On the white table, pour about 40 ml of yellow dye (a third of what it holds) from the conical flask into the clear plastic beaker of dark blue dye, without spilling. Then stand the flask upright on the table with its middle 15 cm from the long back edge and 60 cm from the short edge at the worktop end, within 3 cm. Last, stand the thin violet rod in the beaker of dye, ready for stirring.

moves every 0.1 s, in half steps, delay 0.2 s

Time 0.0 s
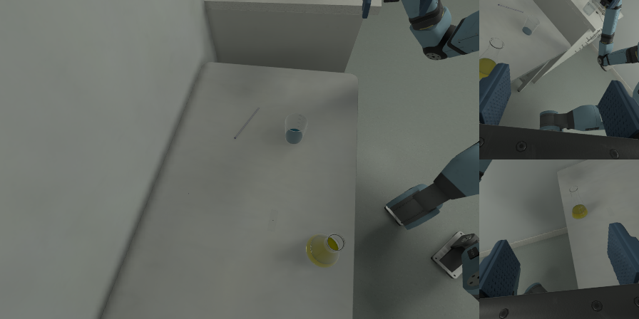C563 R572586375475522406405513528094e650650423 L576589224475519595584456531094e678620165

hold
R497506488
R490514471
R482522447502500502500
R475532426502498504500
R472540414
R469542408502500504500
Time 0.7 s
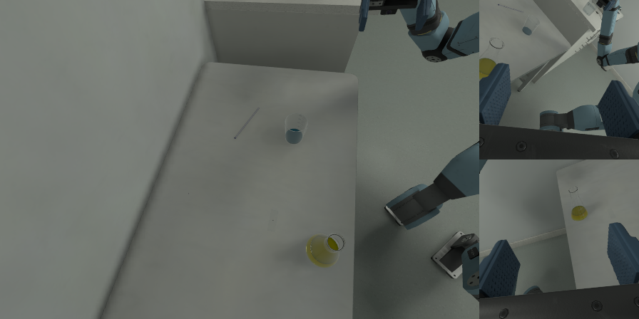C563 R569590366475522406405512528094e649651422 L576589224474519595584456531094e678620165

R469542406502500504500
R469542406502500504500
R467542406502500504500
R467542404502500504500
R469544406502500504500
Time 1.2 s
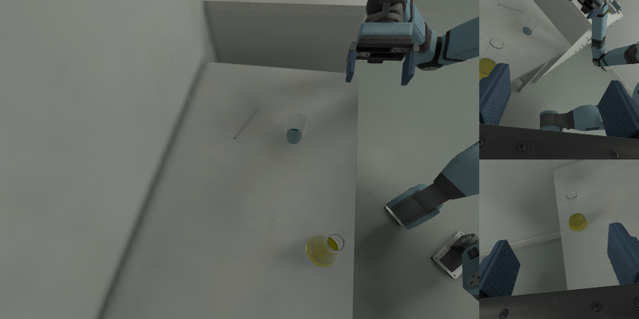C563 R560601341476523406404508527094e643654416 L576589224474519595584456531094e678620165

R469544406502498504500e461516455
R469542406502498504500e458518447
R467542404502500504500e460516445
R467542406502500504500e462516443
R469544406502500504500e465514438
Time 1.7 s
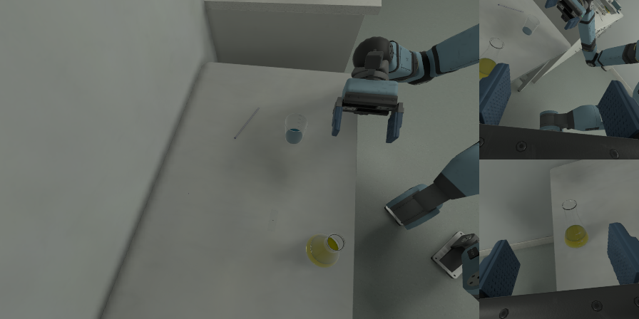C563 R552612317476524406403505525094e632658406 L576589224474519595584456531094e678620165

R469542408502500502500e467514436
R470538412502500504500e469512436
R475532428e476508446
R482524449502500502500e485504461
R490514471
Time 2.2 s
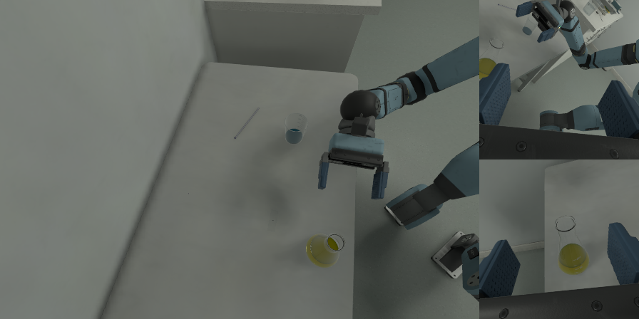C563 R543624289476525406403501525094e622662389 L576589224475519595584456531094e678620165

hold
R500502498
hold
hold
R498510496
R495526488
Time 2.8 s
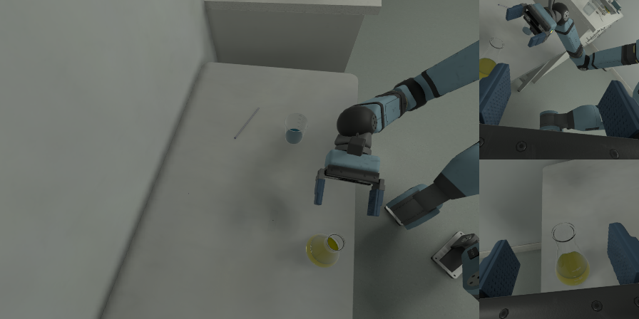C563 R541627284476526407403500525094e620663383 L576589224474519595584456531094e678620165

R495546480
R492564473500500500495
R492574467
R491576461500500500490e516512469
R491564461e511510463
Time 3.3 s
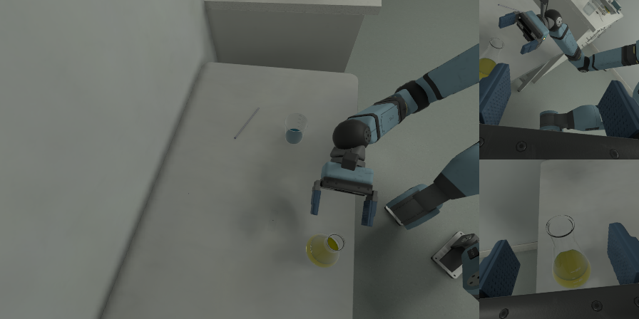C563 R540637280476526406403500525094e622664381 L576589224474519595584456531094e678620165

R491550461500500500497
R491536465
R492524471
R495512482
hold
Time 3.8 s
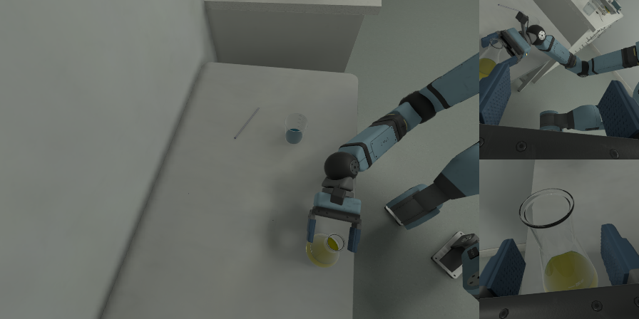C563 R537653269476526406403500524081e624666372 L576589224474519595584456531094e678620165

hold
R500500502500500500460
R500502500500500500460
R500502500500500500460
R500500500500500500460
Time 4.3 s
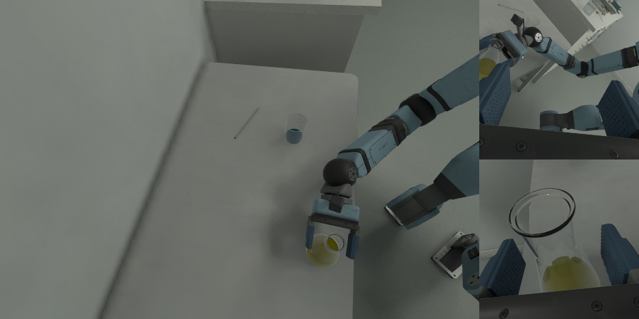C563 R537654267476526406403500525081e623666371 L576589224474519595584456531094e678620165

R500500500500500500490
R500500500500500500490
R500496500500500500490
R500488500
R500476500
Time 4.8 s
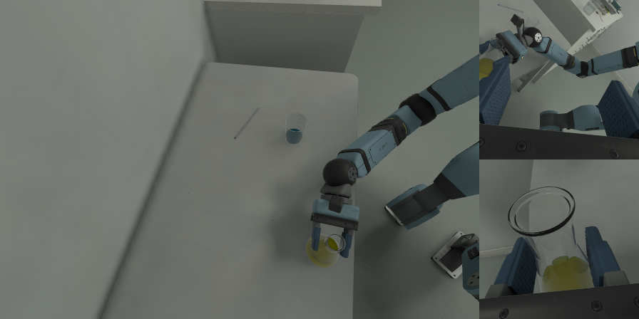C563 R537655267476526406403500525053e623666371 L576589224474519595584456531094e678620165

R500466500
R500460500
R500466500
R500478502
R500488500
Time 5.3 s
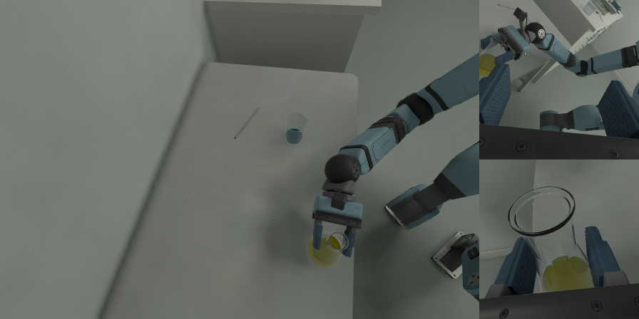C563 R536648267476526406403500525053e621666371 L576589224475519595584456531094e678620165

R500496500
hold
hold
R499498516e506504506
R501498536500502500500
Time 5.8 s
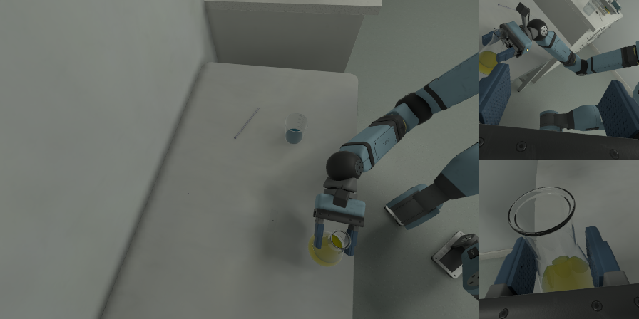C563 R536645267476526406403500525053e620665371 L576589224475519595584456531094e678620165

R502500556500504498500
R505500570498506494500
R508500584495512484500
R512500589492516476500
R516500577490518473500e557506534
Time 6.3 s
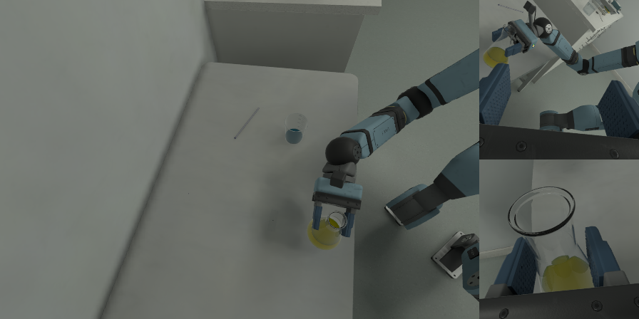C563 R537645278474526407404502527053e624666379 L576589224474519595584456531094e678620165

R515500565490520471500e556508520
R512498555488520471500
R512498551488520471500
R512500549490522471500
R510498549490522471500
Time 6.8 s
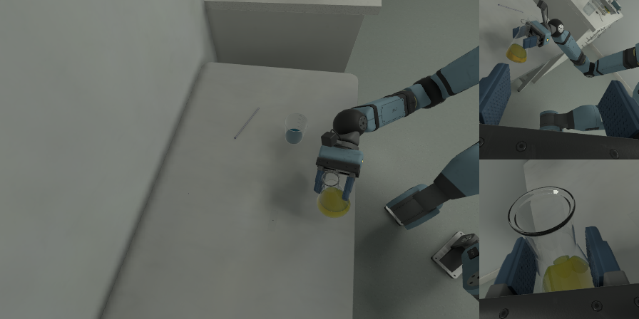C563 R541645299465525410414529542053e638667388 L576589224475519595584456531094e678620165

R507496548488522473500
R505498548488522473500
R505498548488522473500
R503498546488522471500
R501500548490520471500e527504486
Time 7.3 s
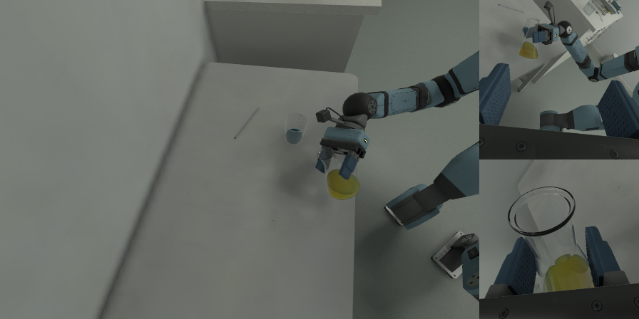C563 R543645313454527416436555553053e650668389 L576589224475519595584456531094e678620165

R501500548488520471500e523504488
R499498548486518471500e518502495
R497500548486516471500
R494502551486516471500
R492504551486514471500
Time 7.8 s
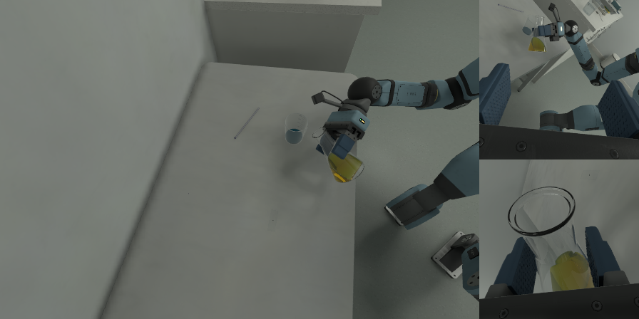C563 R544645326446532422465576555053e658669387 L576589224475519595584456531094e678620165

R491504543488508473500
R490506535488506479500
R492504525491504485500
R495504516495502488500
R497502508498500494500
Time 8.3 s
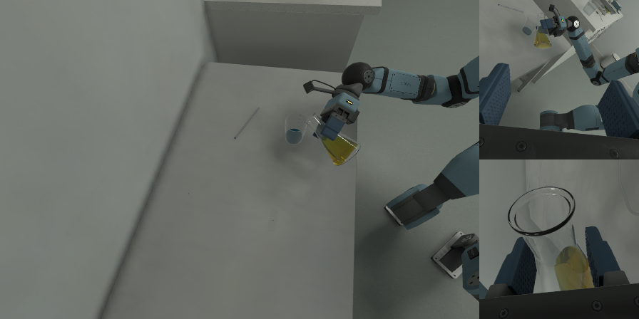C563 R542646339446536423492588547053e658669388 L576589224474519595584456531094e678620165

R498500504498500498500
hold
hold
R500498502495500492500
R496498502491500485500
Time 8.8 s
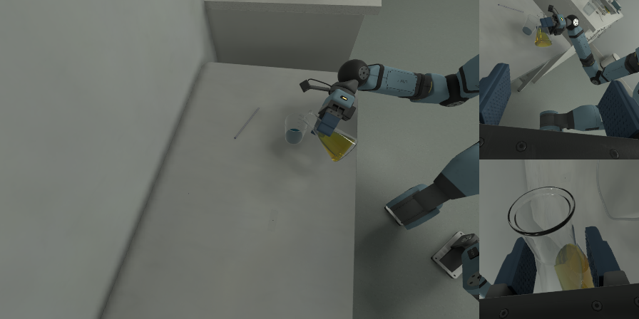C563 R541647341448536423497590544053e657669389 L576589224475519595584456531094e678620165

R494498504486502479500
R494498506482502475500
R494498506482500477500e485502491
R496498502487500481500
R498498500489500487500
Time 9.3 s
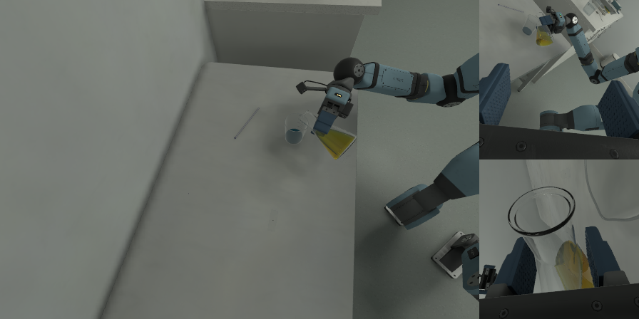C563 R540647342452536420509592537053e654669389 L576589224475519595584456531094e678620165

R500498502491500491500
hold
R500498500
hold
hold
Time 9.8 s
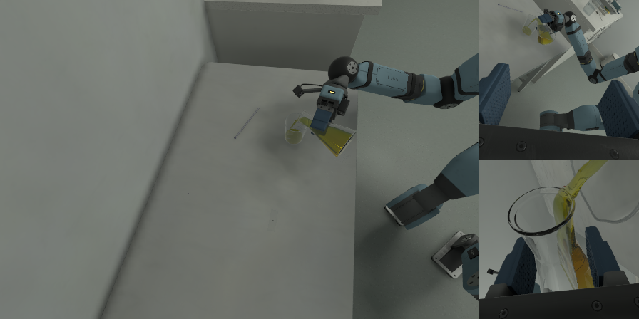C563 R540646343457534416522594526053e652669388 L576589224474519595584456531094e678620165

R500498500498500498500
hold
hold
hold
hold
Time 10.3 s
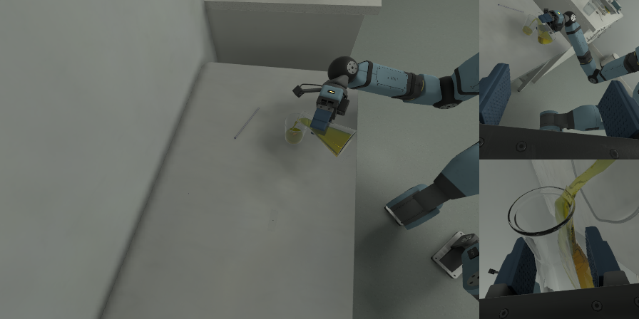C563 R540646343457533416522594526053e652669388 L576589224475519595584456531094e678620165

hold
hold
hold
R500498500498500498500
hold
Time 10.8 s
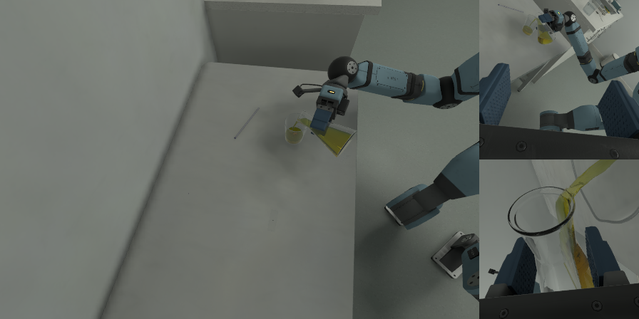C563 R540646343457533416522594526053e652669388 L576589224475519595584456531094e678620165

hold
hold
hold
hold
hold
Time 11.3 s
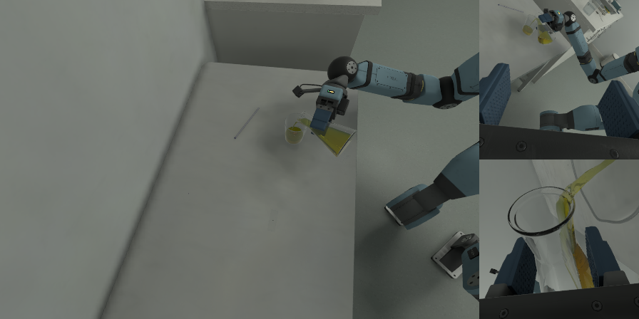C563 R540646343457533416523594525053e652669387 L576589224475519595584456531094e678620165

hold
hold
R500498500498500498500
hold
R502498500500500500500
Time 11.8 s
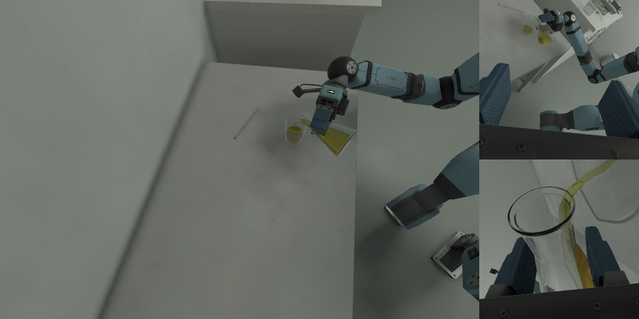C563 R539646343457533416523594525053e652669387 L576589224475519595584456531094e678620165

R502502500506500506500
R502504498511500513500
R504502498515500519500
R504500498516500523500
R504500498516500521500
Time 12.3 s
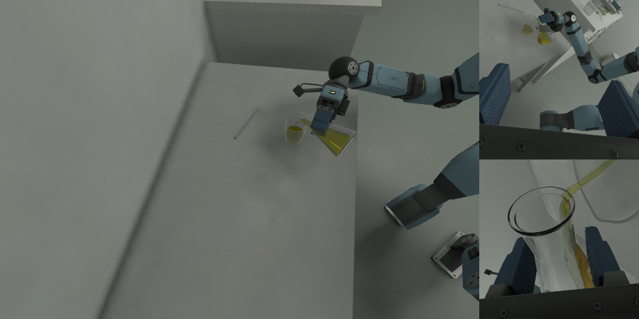C563 R540646342456535417519594529053e652669388 L576589224475519595584456531094e678620165

R506500496511500517500
R504498496507498510500e508502493
hold
R500500500500500500500
hold
